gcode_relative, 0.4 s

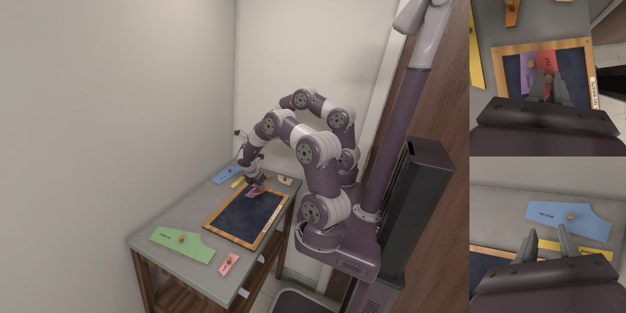R 574 -198 121, 51 18 -84, 32 -95 0, 40. L 385 -115 70, -14 -49 -86, -96 29 -1, 16. Base. Camera 24 760 691, 45 -78 -44, -86 -51 3

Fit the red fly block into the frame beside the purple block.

T1 G91 G1 X0.0 Y-0.3 Z-0.1
T2 G91 G1 X-8.4 Y-7.7 Z-21.2 A-0.1 B0.3 C-4.4 S0.0
